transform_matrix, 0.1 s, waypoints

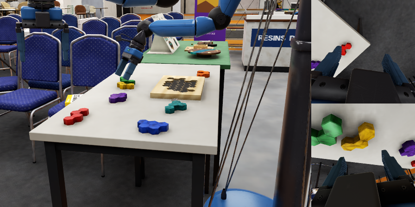R 611 -27 63, 38 36 -85, -68 73 1, 81. L 609 526 239, 7 -1 -100, 81 59 5, 94. Base. Camera 108 1252 379, 25 -92 -31, -96 -26 -1
right matrix: -0.626 -0.682 0.378 0.611 -0.580 0.731 0.360 -0.027 -0.522 0.007 -0.853 0.063; gripper: 0.081
left matrix: -0.587 0.806 0.074 0.609 0.808 0.590 -0.011 0.526 -0.053 0.053 -0.997 0.239; gripper: 0.094
base: 0.000 0.000 0.000

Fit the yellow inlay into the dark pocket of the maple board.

right matrix: -0.626 -0.682 0.377 0.617 -0.580 0.731 0.360 -0.033 -0.521 0.007 -0.853 0.060
